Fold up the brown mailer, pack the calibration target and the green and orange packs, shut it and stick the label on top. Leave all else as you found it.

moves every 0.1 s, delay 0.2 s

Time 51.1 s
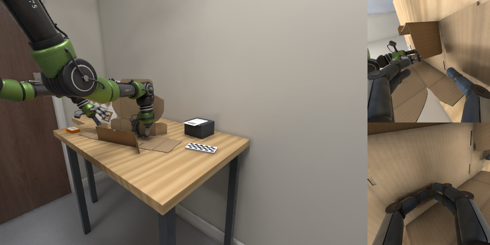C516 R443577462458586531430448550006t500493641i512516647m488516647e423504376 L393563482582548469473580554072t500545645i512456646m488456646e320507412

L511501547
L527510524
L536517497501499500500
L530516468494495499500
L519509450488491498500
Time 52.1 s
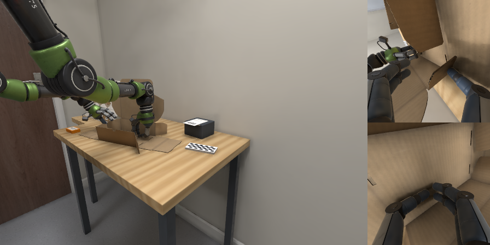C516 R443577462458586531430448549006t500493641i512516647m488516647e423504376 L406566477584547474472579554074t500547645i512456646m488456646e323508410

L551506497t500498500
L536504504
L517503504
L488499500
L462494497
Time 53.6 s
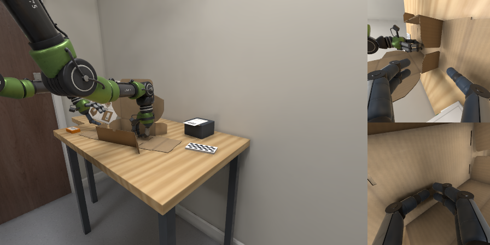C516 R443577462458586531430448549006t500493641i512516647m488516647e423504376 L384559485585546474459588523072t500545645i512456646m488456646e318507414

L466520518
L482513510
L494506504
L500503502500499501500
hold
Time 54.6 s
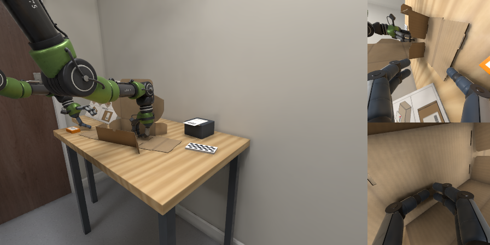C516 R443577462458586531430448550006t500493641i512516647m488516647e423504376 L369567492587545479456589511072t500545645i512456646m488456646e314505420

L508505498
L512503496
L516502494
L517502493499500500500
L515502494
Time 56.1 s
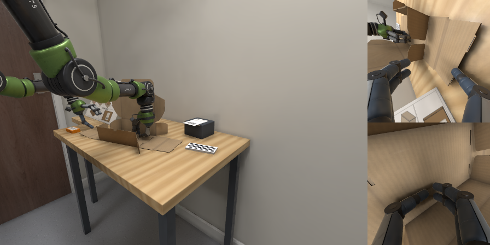C516 R443577463459586531430449550008t500491641i512516647m488516647e423504376 L376562490579559482443581515082t500555645i512456646m488456646e317507416

L529487488500500508500t500479501
L531491487500500507500t500480500
L530495488500500506500t500485500
L523499492500500504500t500495500
Lt500503501
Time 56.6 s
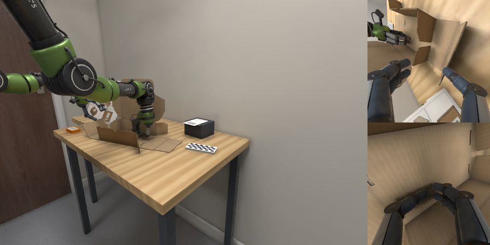C516 R443577463459586531430448549008t500491641i512516647m488516647e423504376 L384555486570570484432571517059t500532645i512456646m488456646e322506415

Lt500507501
Lt500510501
Lt500511501
L503502500t500512501
Lt500509500
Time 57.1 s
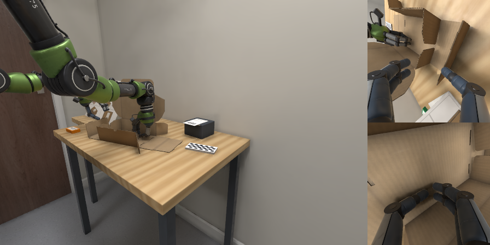C516 R443577463459586531430449550008t500491641i512516647m488516647e423504376 L387555485568571484431570517065t500538646i512456646m488456646e323506415

Lt500506500
Lt500504500
hold
Lt500500499
Lt500498499
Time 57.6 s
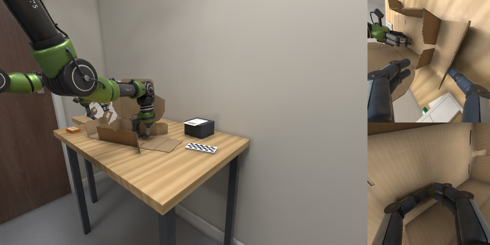C516 R443577463459586531430449550008t500491641i512516647m488516647e423504376 L387555485568571484431570517076t500549646i512456646m488456646e323506415

hold
Lt500497500
Lt500499500i500498500m500498500
L494498504499501497500t500508500i500490500m500490500
L481494509498502493500t500516500i500485500m500485500
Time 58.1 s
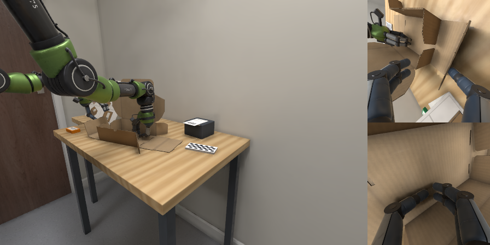C516 R443577463459586531430449550008t500491641i512516647m488516647e423504376 L387555485569571484431570517075t500548645i512456646m488456646e323506415

L467498509497503489500t500517500
L457507505496502487500t500513500
L458520496496501487500t500504500
L466532486496500487500t500497500
L484533479496500487500t500494500
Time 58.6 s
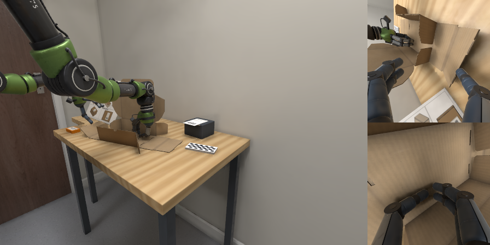C516 R443577463459586531430449550008t500491641i512516647m488516647e423504376 L377555487576562480440578516108t500566645i512441647m488441647e319507414

L504527475496500488500
L521517476497500491500
L533509478
L539504480
L542502481500500499500
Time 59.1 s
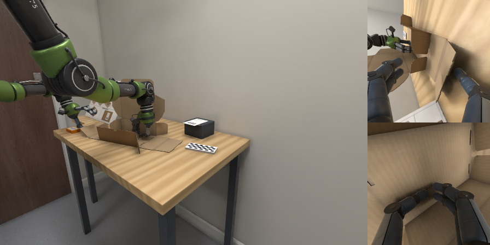C516 R443577463459586531430449550008t500491641i512516647m488516647e423504376 L376565477585548477454588513102t500561645i512441647m488441647e314510407

L538496484498502495500
L530488487496504488500
L522479490494505482500t500499501
L518471492493504478500
L518469492492502476500t500497501
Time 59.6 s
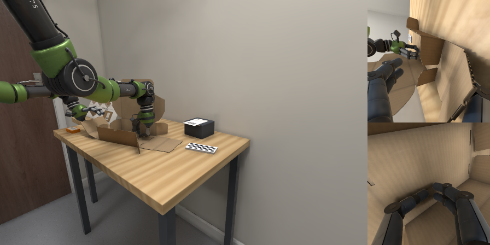C516 R443577463459586531430449550008t500491641i512516647m488516647e423504376 L389562471588538473463592511105t500563645i512441646m488441646e316510405

L522471490491501474500t500495501
L521479491492500478500
L515488494495500485500t500494501
hold
Lt500495501
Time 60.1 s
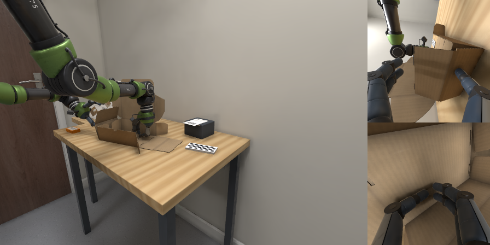C516 R443577463459586531430449550008t500491641i512516647m488516647e423504376 L396551467595508469493600503104t500562645i512441646m488441646e316510406

hold
hold
L503506501498502498500t500494500i500505500m500505500
L504510501498504496500t500495500
L504511501i500505500m500505500
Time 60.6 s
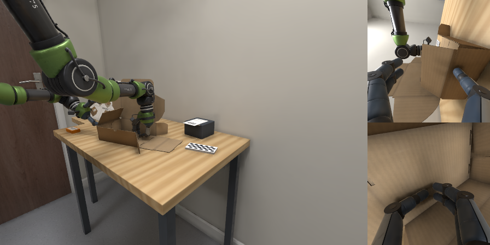C516 R443577463459586531430449550008t500491641i512516647m488516647e423504376 L397550467595505469495600502100t500559646i512442646m488442646e316510406

L505511500t500495500i500505500m500505500
L506510500t500495500i500506500m500505500
L506510499500500500500t500495500m500506500
L506509499i500506500m500506500
L506509499500500500500t500496500i500503500m500503500
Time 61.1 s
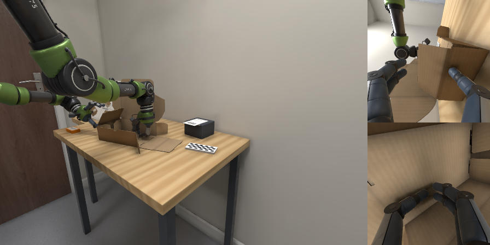C516 R443577463459586531430449550008t500491641i512516647m488516647e423504376 L396554468594503466498600501081t500548645i512450646m488450646e317509410

L506509499t500488499i500511500m500510500
L507510499500500501500t500486499i500512500m500512500
L509509498502500506500t500488499i500513499m500513499
L511506497505500513500t500505501i500499500m500499500
L514505496507500518500t500510502m500496500
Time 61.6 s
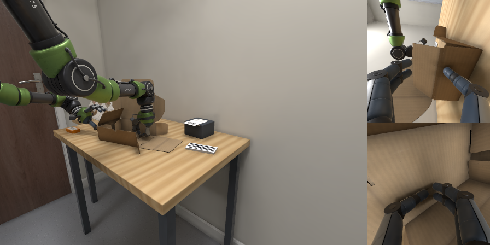C516 R443577463459586531430449550008t500491641i512516647m488516647e423504376 L397557467594506466495600502055t500535644i512463646m488462646e317508410

L515505495508500521500t500511503i500496501m500497501
L515507494508500521500t500512502i500498500m500498500
L515506494508500521500m500500501
L515506495508500522500t500506501m500499500
L514506496508500522500t500502500i500501500m500501500
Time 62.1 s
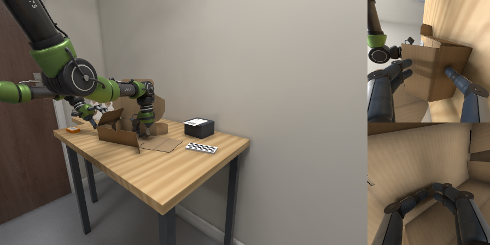C516 R444577463459586531430449550008t500491641i512516647m488516647e423504376 L400559466588534467468594512069t500545646i512459646m488459647e319509407

L513506497509500522500t500492499i500506500m500506499
L512507497509500522500t500481498i500512499m500512499
L512508497509500523500t500472495i500519497m500519497
L512508497509500522500t500479497i500513498m500512498
L510507498507500518500t500483498m500508499
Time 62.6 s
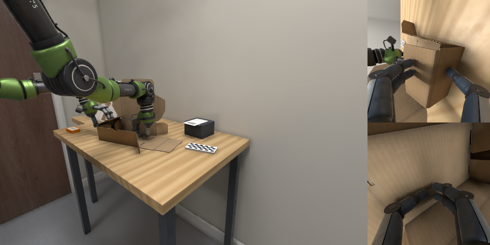C516 R444577463459586531430449550008t500491641i512516647m488516647e423504376 L403562465575560472444580521060t500542645i512465646m488465646e322509406

L509506499505500513500t500492499i500500501m500501500
L506506499503500508500t500498500i500498500m500499500
L505507500502500506500t500497501i500494502m500494502
L504508500502500505500i500494502m500493502
L503510500502500506500i500500501m500500501
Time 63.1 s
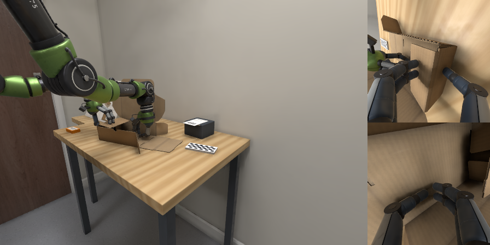C516 R444577463459586531430449550008t500491641i512516647m488516647e423504376 L404564465560576478428564527047t500536644i512472645m488472645e327507407

L503511500503500507500t500496500i500506500m500507500
L503511500503500508500i500507499m500508499
L502511500503500508500
L501511500503500508500
L500511501503500508500
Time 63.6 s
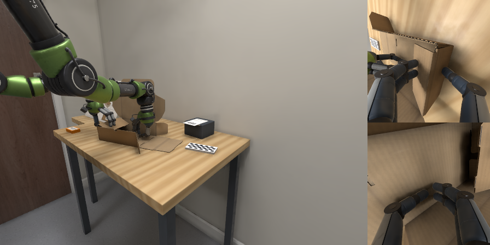C516 R444577463459586531430449550008t500491641i512516647m488516647e423504376 L404566465553582481423557529045t500534645i512472646m488472646e329507408

L499511501503500508500t500495500i500503500m500504500
L499510502503500508500
L498510502503500509500i500504500m500505500
L498509502503500509500t500496499i500505499m500506499
L498508502503500510500t500495499i500506499m500506499
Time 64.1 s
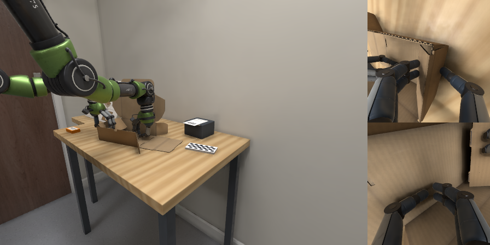C516 R444577463459586531430448549008t500491641i512516647m488516647e423504376 L403570465545588484418548531038t500530645i512475646m488475646e332506408

L498507502504500511500t500494499
L498506502505500513500t500494499i500505499m500505499
L498507502506500515500t500494499i500505499m500506499
L498507502506500517500t500494499i500507499m500508499
L498506502505500513500t500495499i500508499m500509499
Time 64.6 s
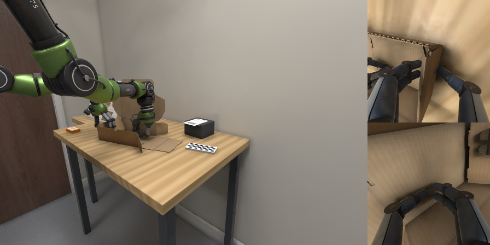C516 R444577463459586531430448549008t500491641i512516647m488516647e423504376 L402572466530595489411532533027t500522643i512479645m488478645e337504410

Lt500495499i500509499m500510499
L499504502501499504500t500494499i500509499m500510498
Lt500493498i500509498m500511497
Lt500493498i500510498m500511497
L499503502500500501500t500492497i500510497m500512497
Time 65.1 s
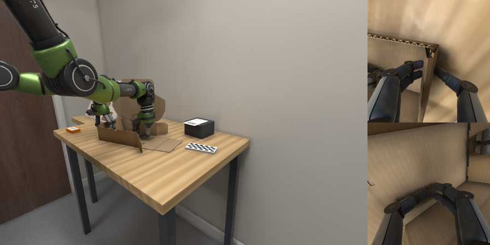C516 R444577463459586531430448549008t500491641i512516647m488516647e423504376 L402573466519598493408521534017t500517643i512483645m488482646e341502411

Lt500491497i500511497m500512497
Lt500490497i500511497m500512497
Li500511497m500513496
Lt500489496i500512496m500513495
Lt500488495i500513495m500514495
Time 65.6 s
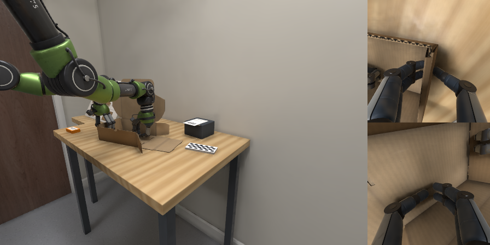C516 R444577463459586531430448549008t500491641i512516647m488516647e423504376 L401573466519598494408520534011t500515643i512487645m488486646e341502411

Lt500487495i500513495m500514495
Lt500487495i500513495m500515495
Lt500486494i500514494m500515494
hold
Lt500484493i500514494m500516493
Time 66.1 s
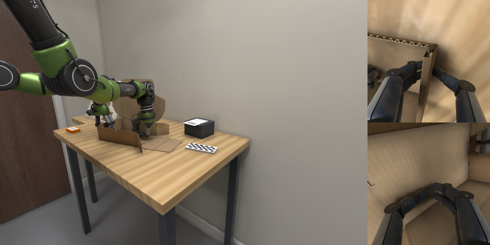C516 R444577463459586531430448549008t500491641i512516647m488516647e423504376 L401573466519598494408520534008t500513642i512489645m488488646e341502411

hold
Li500514494
Lt500486494i500513495m500514494
Lt500488495i500512495m500513494
R496510499 Lt500489496i500511496m500512495
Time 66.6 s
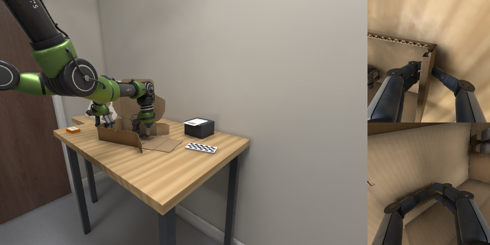C516 R444577463459586531430449549008t500491641i512516647m488516647e423504376 L401573466519598494408520534005t500512642i512490645m488489645e341502411

R494501500 Li500510496
R493489501 Lt500490496m500511496
R495477500t500470507i500498500m500498500 Li500509496m500510496
R496468496501499503500t500497503i500495500m500495500 L501501500t500491497
R496462492503498505500t500508499 Li500508496
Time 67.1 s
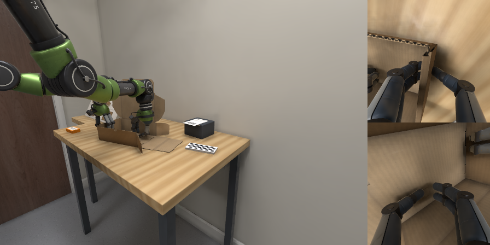C516 R442573464459586530430449550025t500474647i512516647m488515647e422505376 L401573466518598493408520534005t500512642i512490645m488489646e341503411

R492459490507497511500t500516497i500495500m500494500 Lt500492497m500509496
R487462488511496516500t500514497i500495500m500494500 Li500508497
R479470496513495521500t500509498i500495500m500494500 Lt500492497
R473479510515494523500t500507499i500495500m500495500
R467487523514494522500t500506500i500495500
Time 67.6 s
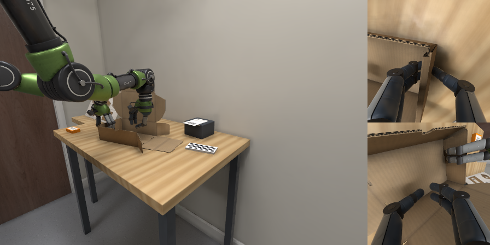C516 R438559461445576536437435542006t500486646i512509647m488508647e422507369 L401573466519598493408520534006t500513642i512490645m488489646e341503410

R465492531514495521500t500505500
R463496531511496517500t500505500
R463500528509497512500t500502499i500498499m500498499
R463504523505498507500t500508496i500493497m500492497
R463506520503499504500t500517491i500486493m500486493
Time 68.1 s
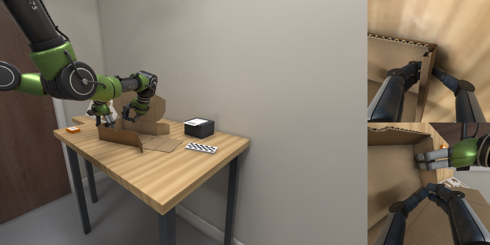C516 R424555471426552542455415526000t500493645i512504647m488504647e423505373 L401573466518598493408520534006t500513642i512490645m488489646e341503410

R463507517t500523486i500481490m500481490
R464508516t500516491i500487493m500487493 Lt500493498i500508497
R472511511t500508496i500493496m500493496
R484515506t500501500i500499499m500499499
R495517501t500497501i500502500m500502500
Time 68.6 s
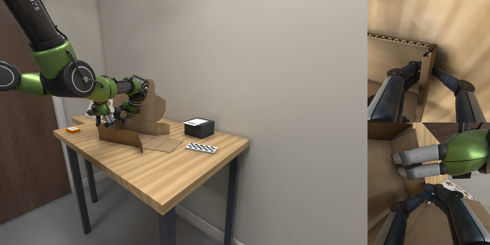C516 R410558478423548542458412523000t500497643i512501645m488501645e420504377 L401573466519598493408520534006t500513643i512490645m488489646e341503410

R501517497t500497501i500500499m500500499
R504519496t500505497i500490495m500490495 Lt500493498i500506497m500507497
R505520495t500500501i500489496m500489496
R505522495t500495503i500491498m500491498 Li500506497
R505524494t500493504i500491498m500491498
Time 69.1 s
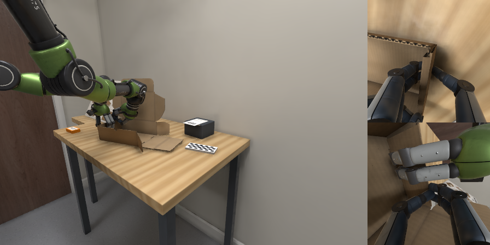C516 R410561478423547543458412522000t500503639i512508647m488507647e420504377 L401573466519598494408520534005t500513643i512491645m488490645e341502410

R503523495i500487496m500488497 Lt500495499i500506498m500506498
Ri500482494 Lt500495499i500505498
Rm500480493
Ri500477493m500477492 Lt500496499i500503499m500504499
Rt500501499i500476492m500474491 Lt500496499i500502499m500502499
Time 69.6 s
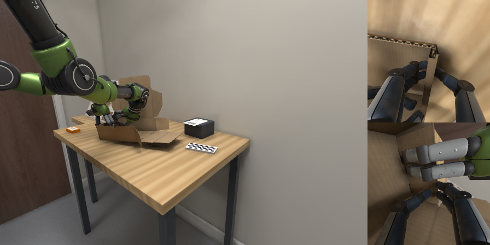C516 R412565478422546543460411521008t500497643i512522652m488522653e421504378 L401573466518598494408519534005t500514644i512492645m488491645e341502411

Rt500502499i500475492 Lt500497499
Rt500503499i500474492m500473491 Lt500497499i500501499
Rt500503499i500474491m500472490 Lt500497499i500501500m500501500
Rt500503499i500473491m500471490 Lt500495499
Ri500472490m500471489 Lt500494498i500501500m500502500
Rt500502499m500470489
R501511496t500503499i500471490 Lt500497499m500501500
R502512495t500503498i500470489m500469488
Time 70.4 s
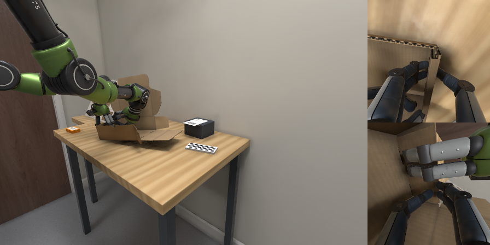C516 R412565478422545543460411521004t500501641i512522652m488522653e422503378 L401573466519598494408520534006t500515644i512492645m488491646e341502411

R504512495t500503498m500468488 Lt500498500i500500499
R504513495i500469489m500468487 Li500499500
R505513494t500502499i500469489m500467487 Lt500498499m500500499
R505514494t500502499i500468488 Lt500497499i500501500m500501500
Rt500503498i500467487m500466486
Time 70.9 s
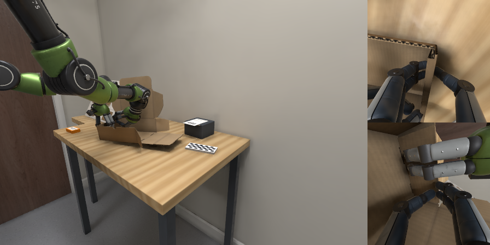C516 R413565477422545543460411520000t500505639i512522652m488522653e422503378 L401573466519598494408520534007t500515645i512491645m488491646e341502411

R501514496m500465485 Lt500496499i500502500
Rt500503498i500466486 Lm500503499
Ri500465486m500464485 Lt500498500
Rt500502499m500463484 Lt500499500
Rt500502499i500464485 Lt500501500i500501499m500502499
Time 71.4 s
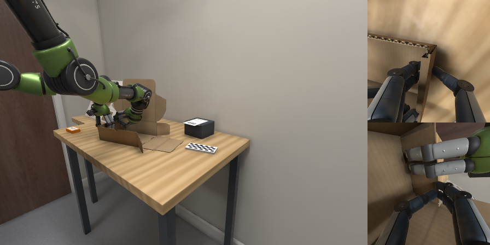C516 R414565477422545543460411520000t500508637i512522651m488522653e423503378 L401574466519598494408520534006t500514644i512490646m488490647e341502411

Rt500502499m500462484 Li500501500
Rt500502499i500463485m500462483 Lt500501501m500501500
Rt500502498i500463484m500461482
Rt500502498i500462483 Lt500499500
Rt500502498i500462483m500461481 Lt500499500i500501500m500502499
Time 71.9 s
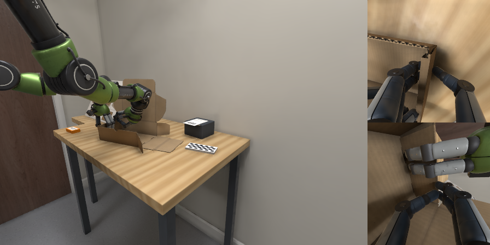C516 R414565477422545543460410520000t500510636i512521651m488521653e422503378 L401574466519598493408520534008t500515644i512490646m488489646e341502411

Rt500502499i500461483m500460481
Rt500502499i500461482
R500516496 Lt500493497i500507497m500508497
R500517496 Lt500484492i500514494m500515494
Lt500476487i500520490m500522490
hold
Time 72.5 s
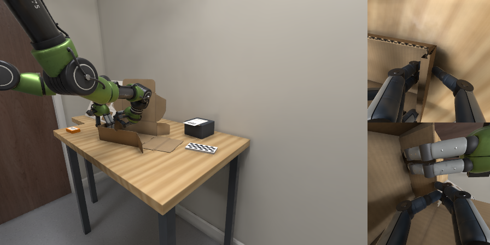C516 R414564477422544543460410520000t500514633i512520651m488519652e422503378 L401574466519598493408520534005t500513644i512491646m488490646e341502411

Li500519490
Lm500521489
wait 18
Lt500479489
R499513497 Lt500489495i500510496m500511495
R496506499 Lt500499500i500501500m500501500
R493499502m500461481 Lt500501500i500499500m500499500
R491493503i500464483 Lt500503500i500497500m500497500
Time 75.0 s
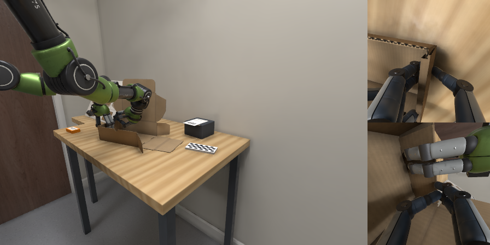C516 R414564477422544543460410520000t500514633i512517651m488517652e422504378 L401574466519598493408520534005t500513644i512491646m488490647e341502411

R491487503t500499501i500470486m500469484 Lt500503499i500496499m500497499
R492480503t500495503i500479490m500478489 Lt500509500i500489499m500489499
R494478501t500491506i500488495m500487494 Lt500513501i500485500m500485500
Rt500487508i500498499m500498499 Lt500510502i500487501
Rt500487508i500501500m500501500
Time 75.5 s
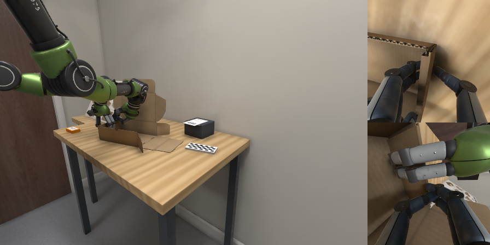C516 R411558479423548543458412523000t500508636i512502646m488501646e420504377 L401574467518598493408520534023t500521644i512482646m488481646e341503410

Rt500487508 Lt500502501m500497500
Rt500487507i500499500
hold
R500500500i500499500
Rm500499500
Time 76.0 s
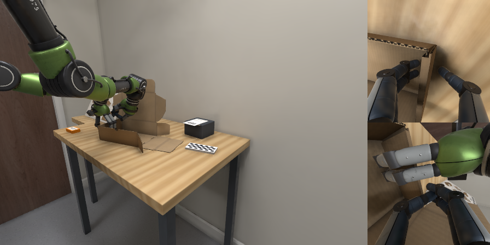C516 R410556478423548542458412523000t500507637i512503647m488503647e420504376 L401574466519598493408520534036t500527646i512474647m488473647e340503410

Rt500487506m500501500
R499498499 L498499498
R499498498t500487506i500501500m500501500 L497499497
Ri500501500
hold
Rt500488506m500502501 L498500499
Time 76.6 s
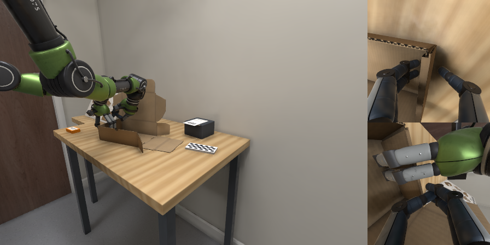C516 R410555478423548542458412523000t500505636i512502647m488502647e420505376 L401574466519598493408520534036t500527646i512474647m488473647e340503410

hold
Rt500488506i500502501
Rt500488506
R503498496t500488504i500504501m500504501 L499494499501500499500
R515494488t500476507i500517503m500517504 L499478499505500498500
R528489478t500461508i500534504m500534504 L499460498509500496500
R538485470501500499500t500459506i500537503m500538503 L499448497512500495500
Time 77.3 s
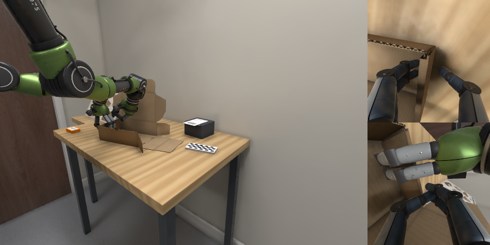C516 R411555478423548542458412523000t500503636i512502647m488501647e420505376 L401573466519598494408520534036t500527646i512474647m488473647e339504409

R543481467502500498500t500467501i500526499m500526499 L501445497512499493500
R545479465503500498500t500481500i500519497m500519497 L507451496509496491500
R546479465504500498500i500510497 L516461496503491488500
R546481465t500498501m500506498 L527475495496486485500
R546485465502502499500 L536486493490482481500
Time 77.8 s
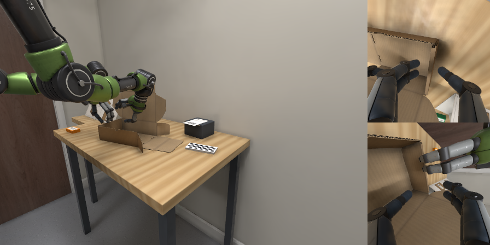C516 R427549467424549544456413522070t500454643i512541649m488541649e423507368 L402554465527596508409523535036t500527646i512474647m488473647e334507403

R545491465500504501500t500501501 L542492492486480479500
R544498464498507503500m500500499 L543496492485479479500t500495500i500506500m500506500
R542506463495509504500i500500499 L539503492486481482500i500510500m500511500
R542511463494511505500t500501501i500499499 L532514494489484487500t500495500i500505500
R541514463493512506500m500500499 L521532496492490495500t500495500i500505500m500505500
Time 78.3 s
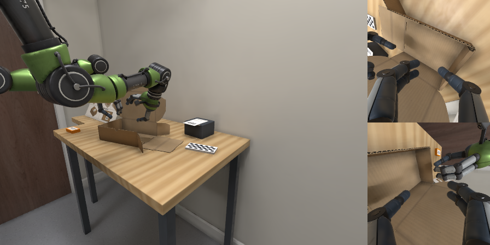C516 R445545454426548548458412523074t500454645i512545648m488545647e426508362 L417549463549587505413548508032t500525646i512476647m488476647e338505407

R540515464493513506500 L512547497496494501500t500495500i500503500m500503500
R538516463493512506500 L506556499498498505500t500499500i500502500
R531519460493511505500 L501557499499499507500t500493497i500506498m500507498
R517525454495508504500 L499551499t500499500i500501500m500501500
R502531448497505503500 L496542498t500494499i500504499m500504499
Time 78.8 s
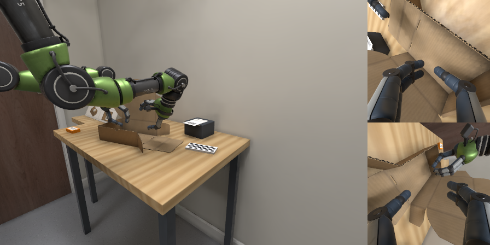C516 R462551440431547555470412537073t500455645i512544647m488544646e430508358 L425564462552586504415552493019t500519645i512483647m488484647e343502410

R488536443 L494533498t500492497i500506498m500505498
R480535444 L493524499t500501501i500499501m500498501
R472525456 L494517499t500507503i500497501m500496501
R470514475 L496512499t500514507
R475507501 Lt500518508
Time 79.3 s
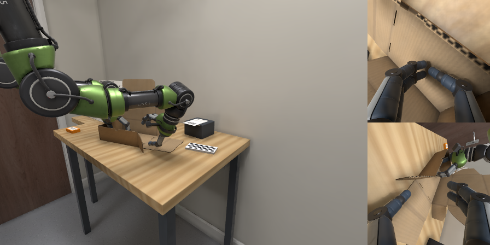C516 R462563419433546558476412541073t500455645i512544647m488545646e421511347 L424578462549587504413549493000t500505639i512487646m488488646e344501411

R484504519502497498500 Lt500522509
R497502525508489495500 Lt500526510
R506500523515480491500 Lt500529510
R512499522519473490500 Lt500532510
R512500527519470491500 Lt500534510
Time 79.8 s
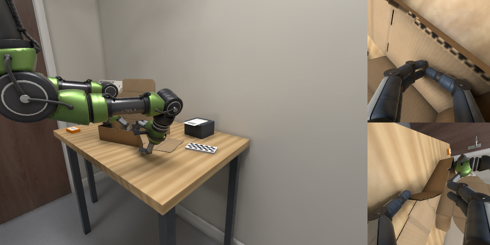C516 R455566420431546556471411536073t500455645i512544647m488545646e419512347 L424578462549587504413549493002t500503639i512484647m488484647e344501411

R508500539515474493500 Lt500537510
R498500550510480496500 Lt500538510
R483500554 Lt500539509
R468501549 Lt500540509
R454503537 Lt500540508
